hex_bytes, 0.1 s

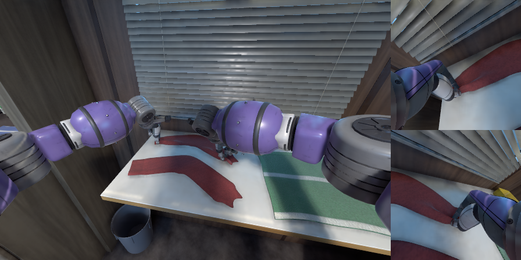R 111 365 428, 2 100 1, 79 -2 62, 0, tips 16 41 123, 17 55 125, 6 44 71, -10 40 63. L -170 365 541, -1 100 3, 10 3 -99, 0, tips 15 -40 124, 16 -55 125, 6 -44 69, -10 -40 61. Base. Head 12 30. Camera 1230, 0 50 87, 100 0 0

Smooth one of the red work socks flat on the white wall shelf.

800800800800800800FFF7FA7EB8137FE82081E8008007F4800800800800800800800800800FE87F983381A7F27D38218007FF7E8800800800800800800800800
